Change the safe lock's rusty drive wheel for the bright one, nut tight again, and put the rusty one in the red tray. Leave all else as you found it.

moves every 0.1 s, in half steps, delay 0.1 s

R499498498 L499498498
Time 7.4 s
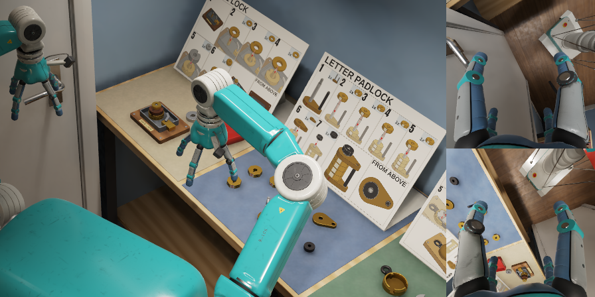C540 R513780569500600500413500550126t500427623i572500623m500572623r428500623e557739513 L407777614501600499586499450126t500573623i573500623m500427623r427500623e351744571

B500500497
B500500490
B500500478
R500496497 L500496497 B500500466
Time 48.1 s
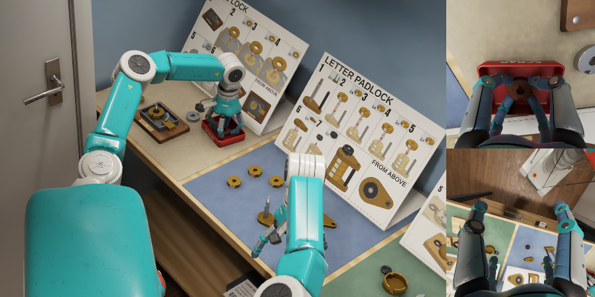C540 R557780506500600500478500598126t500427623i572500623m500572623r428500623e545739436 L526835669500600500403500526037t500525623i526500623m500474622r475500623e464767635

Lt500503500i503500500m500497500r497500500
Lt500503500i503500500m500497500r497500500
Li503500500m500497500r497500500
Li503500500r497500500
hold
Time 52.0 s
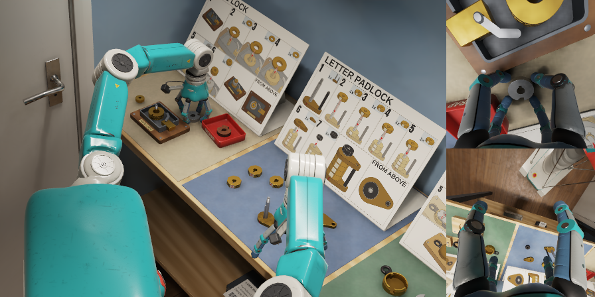C540 R557780506500600500478500598126t500427623i572500623m500572623r428500623e545739436 L503836685500600500412500547040t500527623i526500623m500474623r473500624e452768636

L497500500t500494498i490500496m500510496r510500496
Lt500488495i482500492m500518492r518500492
Lt500484493i478500489m500523489r523500489
Lt500486494i479500490m500522490r522500490
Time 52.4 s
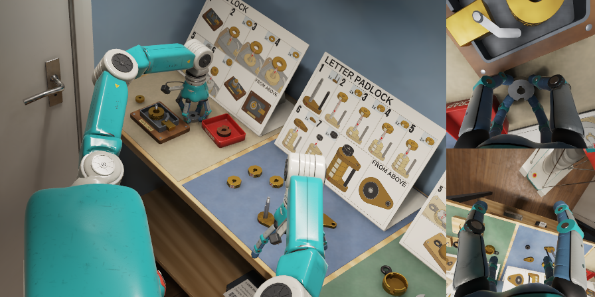C540 R557780506500600500478500598126t500427623i572500623m500572623r428500623e545739436 L503837685500600500412500547036t500525622i524500622m500476622r475500622e452768636

hold
L498494501
L497486500
L499472498
L499452498500496500500
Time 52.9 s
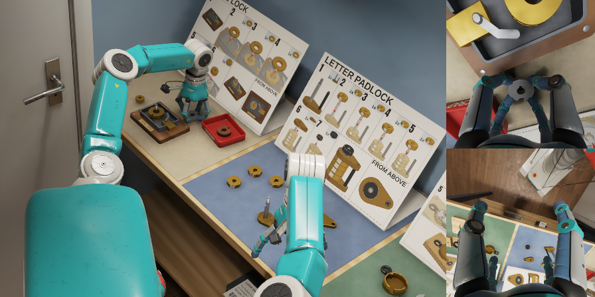C540 R557780506500600500478500598126t500427623i572500623m500572623r428500623e545739436 L503835685500600500412500547036t500525622i524500622m500476622r475500622e451767636

L496436498500492500500
L480424496500488500500
L458422491500484500500
L430440486500480500500
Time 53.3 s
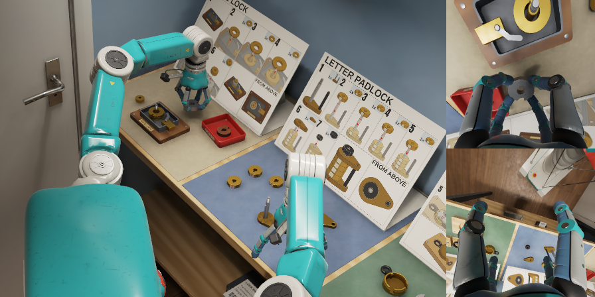C540 R557780506500600500478500598126t500427623i572500623m500572623r428500623e545739436 L500821685500600500409500541036t500525622i524500622m500476622r475500622e446764635

L412468480500478500500
L411490482500482500500
L423504484500486500500e430506483
L448512489500492500500e450514488
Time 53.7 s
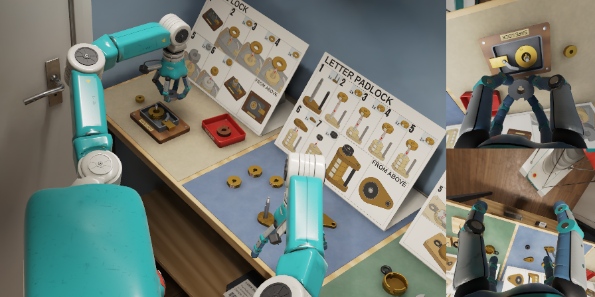C540 R556780506500600500478500598126t500427623i572500623m500572623r428500623e545739436 L482816681500600500404500527036t500525622i524500622m500476622r475500622e428763631

L469518492500496500500e472508492
L483516496
L493512498
L500504500
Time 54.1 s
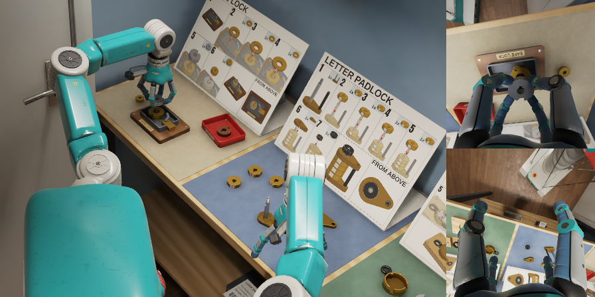C540 R557780506500600500478500598126t500427623i572500623m500572623r428500623e545740436 L476820680500600500403500524036t500525622i524500622m500476622r475500622e424764630

hold
hold
hold
L499500498
L499504498
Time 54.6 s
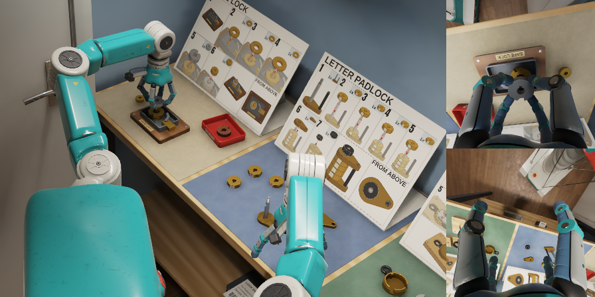C540 R557780506500600500478500598126t500427623i572500623m500572623r428500623e545739436 L477821680500600500403500524036t500525622i524500622m500476622r475500622e424764630

L497508500500498500500
L497508500
L500508500500498500500
L500508500
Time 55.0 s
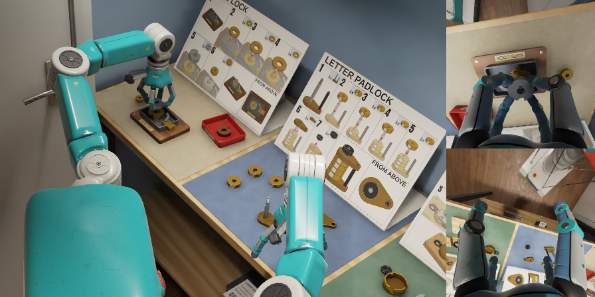C540 R557780506500600500478500598126t500427623i572500623m500572623r428500623e545740436 L476823680500600500403500523036t500525622i524500622m500476622r475500622e424764630

L500508500
L499508498
L499508498
L497508500
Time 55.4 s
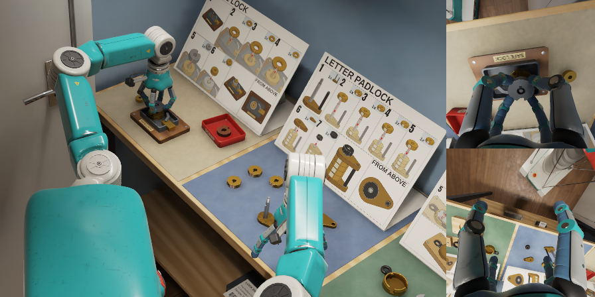C540 R557780506500600500478500598126t500427623i572500623m500572623r428500623e545740436 L477825680500600500403500523036t500525622i524500622m500476622r475500622e424764630

L498508501
L500508500
L500506500
L499504498
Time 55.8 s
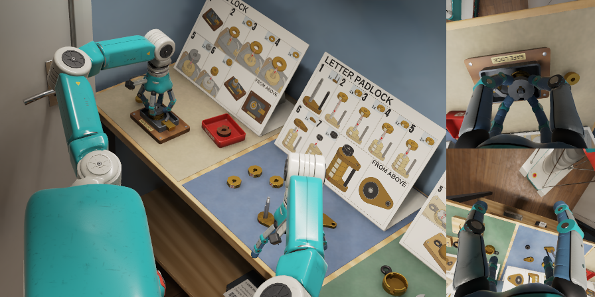C540 R557780506500600500478500598126t500427623i572500623m500572623r428500623e545740436 L477828680499600500403499523036t500525622i524500622m500476622r475500622e425764630

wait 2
Lt500489496i484500494m500516494r516500494
Lt500496498i494500498m500506498r506500498
Lt500501500i501500500m500499500r499500500
Lt500502500i502500500m500498500r498500500
L498498501t500503500i503500500m500497500r497500500
Lt500504500i504500500m500496500r496500500
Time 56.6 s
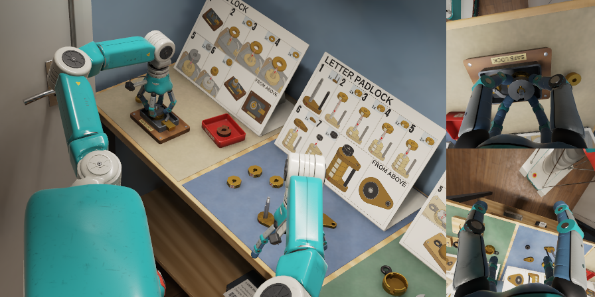C540 R557780506500600500478500598126t500427623i572500623m500572623r428500623e545740436 L477828680500600500403500523040t500528622i527500622m500474622r473500622e425764630

Lr497500500
L499498498i503500500m500497500
Lm500497500r499500500
hold
L500496500m500497500
